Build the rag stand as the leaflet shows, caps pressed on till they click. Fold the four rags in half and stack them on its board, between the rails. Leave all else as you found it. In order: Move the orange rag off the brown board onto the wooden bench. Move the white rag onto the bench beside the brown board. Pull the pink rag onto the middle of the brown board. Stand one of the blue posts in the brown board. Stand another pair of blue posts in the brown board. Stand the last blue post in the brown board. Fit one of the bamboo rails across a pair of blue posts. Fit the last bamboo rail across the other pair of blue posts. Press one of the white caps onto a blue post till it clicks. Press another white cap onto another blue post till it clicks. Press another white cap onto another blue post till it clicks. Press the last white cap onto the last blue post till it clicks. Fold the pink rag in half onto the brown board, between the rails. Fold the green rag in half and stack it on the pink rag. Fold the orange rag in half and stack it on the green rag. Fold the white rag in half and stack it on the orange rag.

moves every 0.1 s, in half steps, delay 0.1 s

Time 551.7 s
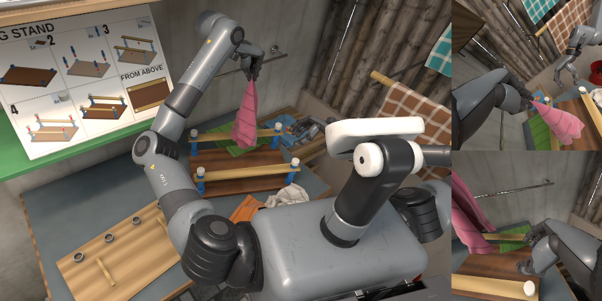C545 R575677445433574499499500600046t517516623i526578625m506578624r485578621e675618366 L530624456515598510415518450000t515459624i524448625m506454624r487453621e467633377

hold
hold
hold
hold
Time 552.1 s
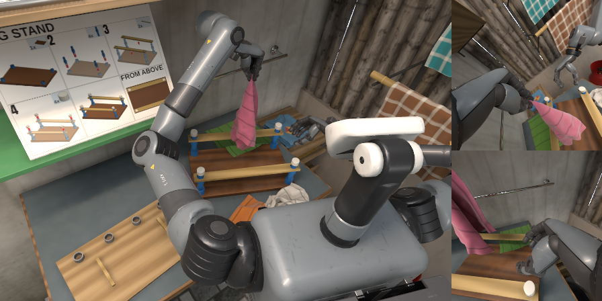C545 R575677445433574499499500600046t517516623i526578625m506578624r485578621e675618366 L530624456515598510415518450000t515459624i524448625m506454624r487453621e467633377

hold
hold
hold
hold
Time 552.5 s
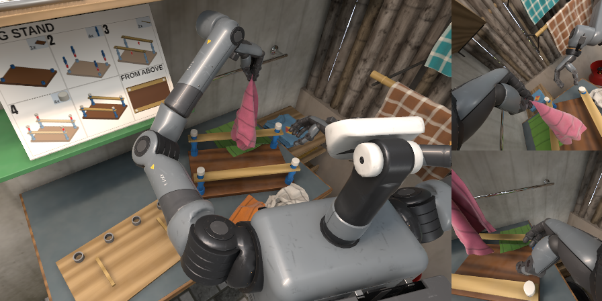C545 R575677445433574499499500600046t517516623i526578625m506578624r485578621e675618366 L530624456515598510415518450000t515459624i524448625m506454624r487453621e467633377

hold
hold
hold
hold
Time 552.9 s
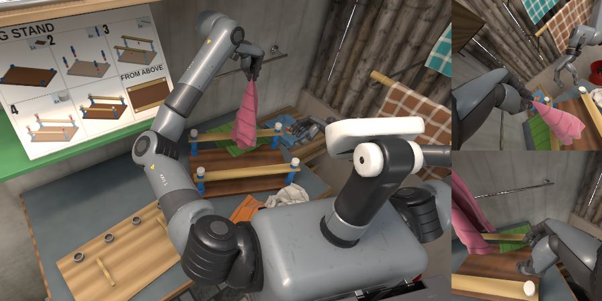C545 R575677445433574499499500600046t517516623i526578625m506578624r485578621e675618366 L530624456515598510415518450000t515459624i524448625m506454624r487453621e467633377

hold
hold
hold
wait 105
R498500502t500501500i500499500r500499500
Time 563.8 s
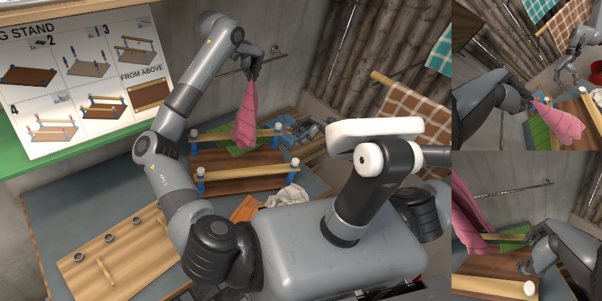C545 R575677445433574499499500600046t517516623i526578625m506578624r485578621e675618366 L530624456515598510415518450000t515459624i524448625m506454624r487453621e467633377

R491500509500496504500t500505500i500495500m500495500r500495500
R483500519500492508500t500505500
R474502530497486512500t500504500i500495500m500495500r500496500
R466502538497482514500t501506499i500496499m500499500
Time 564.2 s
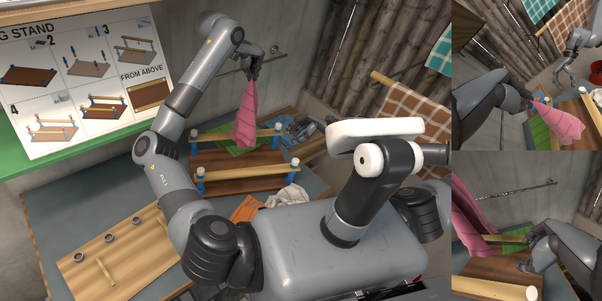C545 R573677448430571495494501600037t517520623i526574625m506573624r485574621e674620368 L530624455515598510415518450000t515459624i524448625m506454624r487453621e467633377

R459502544497482516500t500501500i500499500m500499500
R461502542497482516500t500505500i500496500m500498500
R470502532497486512500t500499500i500501500m500499500
R482500525500492508500t500499500i500501500
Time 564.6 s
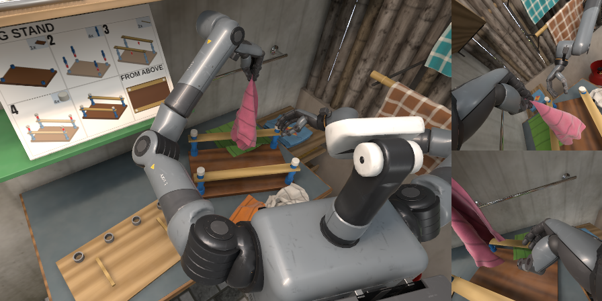C545 R564678456424562483480502598030t517524623i526570625m506571624r485573621e668621379 L530624456515598510415518450000t515459624i524448625m506454624r487453621e467633377

R489500519500494506500m500501500
R489500517498494506500
R483502519498490506500
R472502530497486510500
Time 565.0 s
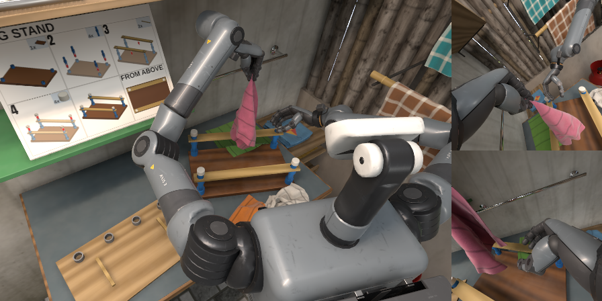C545 R560678460421558479475502597033t517522623i526572625m506572624r485573621e664620385 L530624455515598510415518450000t515459624i524448625m506454624r487453621e467633377

R462502538497484514500
R454504531497484516500
R451502517497486514500
R450500497500492508500
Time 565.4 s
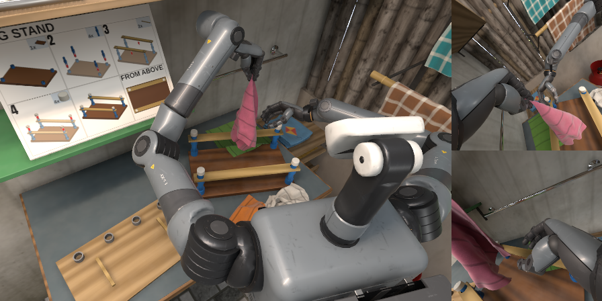C545 R551678467419549468463501593033t517522623i526572625m506572624r485573621e658636392 L530624456515598510415518450000t515459624i524448625m506454624r487453621e467633377

R451498483
R455500475
R463500478500500500500
R473500484
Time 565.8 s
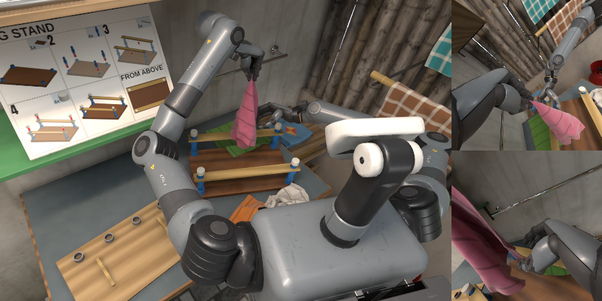C545 R541678463419547466461500592033t517522623i526572625m506572624r485573621e653639395 L530624455515598510415518450000t515459624i524448625m506454624r487453621e467633377

R483500489
R492498496
R498500498
hold
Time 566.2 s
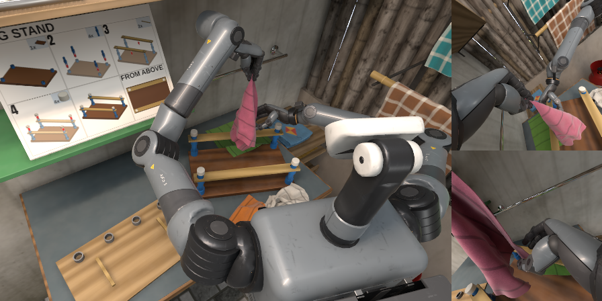C545 R538678461419547466461500592033t517522623i526572625m506572624r485573621e652637397 L530624456515598510415518450000t515459624i524448625m506454624r487453621e467633377

hold
hold
hold
hold
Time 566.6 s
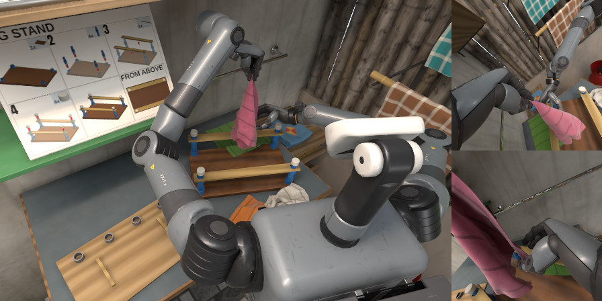C545 R538678461419547466461500592033t517522623i526572625m506572624r485573621e652637397 L530624456515598510415518450000t515459624i524448625m506454624r487453621e467633377

hold
hold
hold
hold
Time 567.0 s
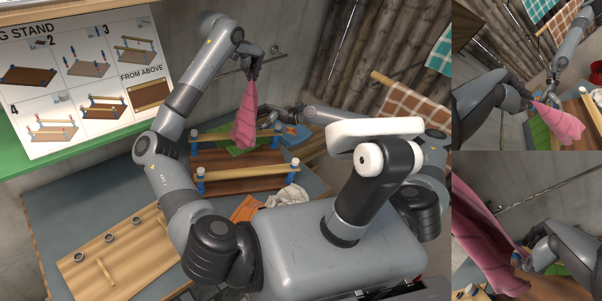C545 R538678461419547466461500592033t517522623i526572625m506572624r485573621e652637397 L530624456515598510415518450000t515459624i524448625m506454624r487453621e467633377

hold
hold
hold
hold
hold
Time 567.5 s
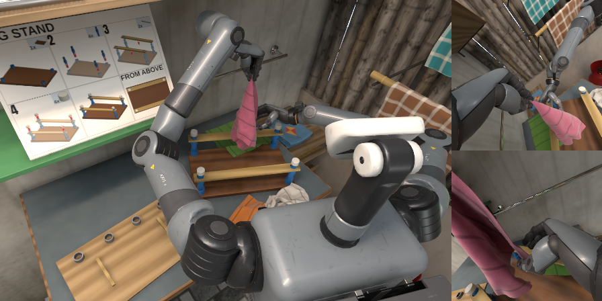C545 R538678461419547466461500592033t517522623i526572625m506572624r485573621e652637397 L530624456515598510415518450000t515459624i524448625m506454624r487453621e467633377

hold
hold
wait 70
Ri500499500m500499500r500498500
Rt500504500i500495500m500495500r501494500
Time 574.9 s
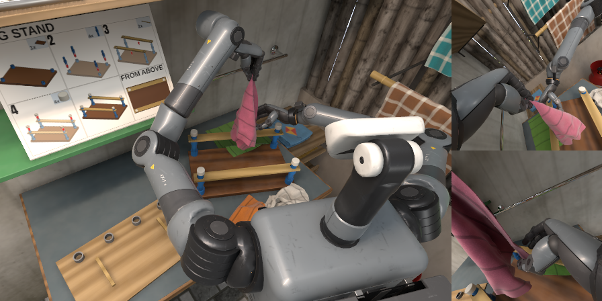C545 R538678461419547466461500592033t517522623i526572625m506572624r485573621e652637397 L530624456515598510415518450000t515459624i524448625m506454624r487453621e467633377

hold
Rt500504500i500495500m500495500r501494500
Rt500503500i500495500m500495500r501494500
Rt500503500i500495500m500495500r501494500
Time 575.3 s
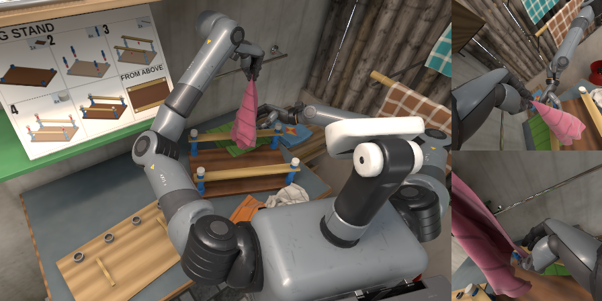C545 R538678461419547466461500592024t517526623i525566625m506567624r486566621e652637397 L530624456515598510415518450000t515459624i524448625m506454624r487453621e467633377

Rt500503500i500495500m500495500r501494500
Rt500503500i500495500m500495500r501494500
Rt500504500i500495500m500495500r501494500
Rt500504500i499495500m500495500r501494499
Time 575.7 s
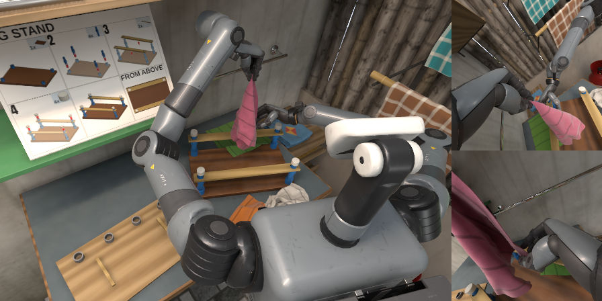C545 R538678461419547466461500592014t517529623i525560625m506560625r486558622e652637397 L530624456515598510415518450000t515459624i524448625m506454624r487453621e467633377

Rt500504500i499494500m500495500r500495499
Rt500504500i499494500m500495500
Rt500504500m500495500r500498500
Rt500504500i500495499m500495500r500496500
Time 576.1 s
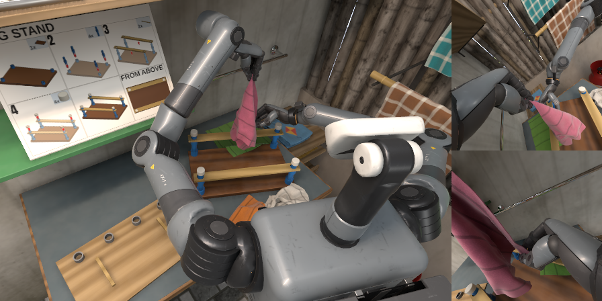C545 R538678461419547466461500592003t517534623i524553625m506554625r487552621e652637397 L530624456515598510415518450000t515459624i524448625m506454624r487453621e467633377

Rt500504500i500495499m500495500r500496500
Rt500505500m500496500
Rt500506500r500498500
Rt500507500
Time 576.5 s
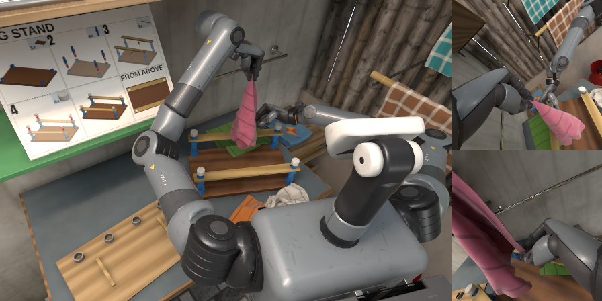C545 R538678461419547466461500592000t517536624i524551625m506549625r487548621e652637397 L530624456515598510415518450000t515459624i524448625m506454624r487453621e467633377

Rt501511497i499493498m500496498
Rt503522491i499486494m500492496
Rt505532485i498480491m500489494
Rt505532484i498480490
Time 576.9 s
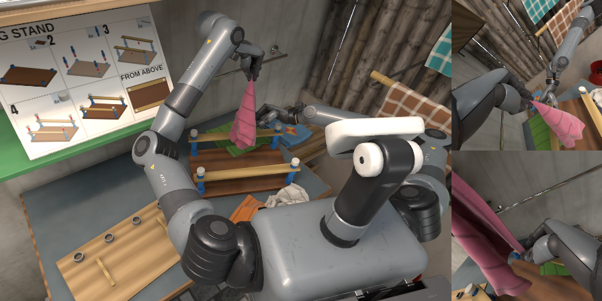C545 R538678461419547466461500592000t516539624i524550625m506548625r487547621e652637397 L530624456515598510415518450000t515459624i524448625m506454624r487453621e467633377

hold
Rt505531485
hold
hold
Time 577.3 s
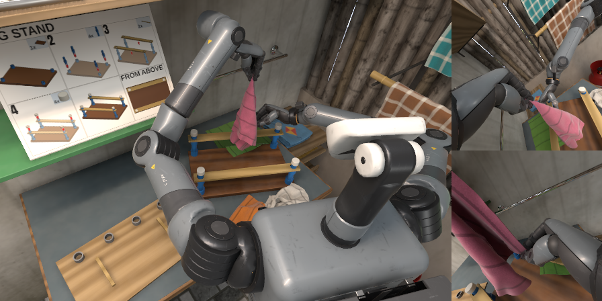C545 R539678461419547466461500592000t516540624i524550625m506548625r487547621e652637397 L530624455515598510415518450000t515459624i524448625m506454624r487453621e467633377

L496500500
R500500500
L502498500
hold
